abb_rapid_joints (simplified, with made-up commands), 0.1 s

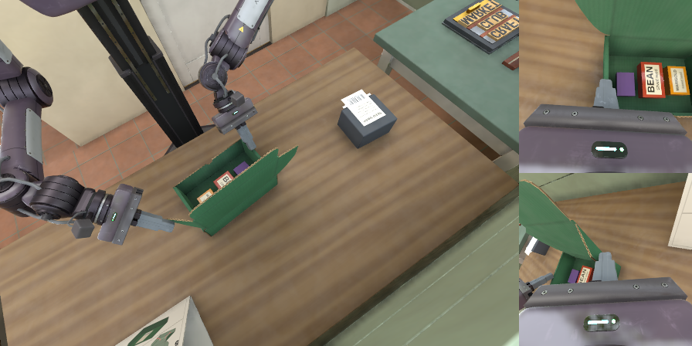R joints -1 8 13 95 -63 -31 40, 531 -162 184, 58 57 -58, 40 -82 -41, 0. L joints 52 42 -116 107 16 -63 96, 425 121 91, 66 0 -75, 1 -100 0, 0. Torso joints 902. Base. Camera 783 -28 732, -38 17 -91, 58 81 -9
T_ROB_R: MoveAbsJ [-1.5,7.9,13.4,94.9,-62.9,-31.2,40.3], v10, fine, tool0;
T_ROB_R: g_MoveTo 0.0;
T_ROB_L: MoveAbsJ [51.9,42.4,-116.1,106.6,15.5,-62.9,95.7], v10, fine, tool0;
T_ROB_L: g_MoveTo 0.0;
Set_torso [902.2];
Set_base [0.0,0.0,0.0];

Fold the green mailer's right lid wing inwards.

T_ROB_R: MoveAbsJ [-5.2,5.3,11.2,99.9,-60.6,-33.1,40.1], v200, fine, tool0;
T_ROB_R: g_MoveTo 0.5;
T_ROB_L: MoveAbsJ [50.9,42.3,-115.0,105.7,13.5,-61.9,96.4], v80, fine, tool0;
Set_torso [901.3];
Set_base [0.1,-0.1,0.0];
